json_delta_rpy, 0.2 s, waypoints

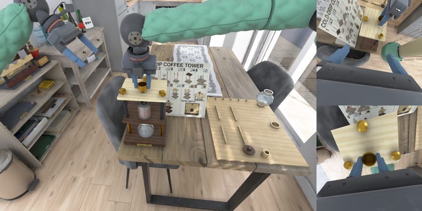R 657 7 309, 17 -3 -99, -17 -98 0, 39. L 735 202 396, -11 -64 -76, -99 17 0, 110. Base. Camera 149 -5 647, 75 -7 -66, -9 -100 0

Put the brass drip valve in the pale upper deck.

{"right": {"position": {"x": 0.1, "y": 0.1, "z": -5.0}, "grip": 0.30}, "left": {"position": {"x": -0.4, "y": 0.0, "z": 0.2}}}
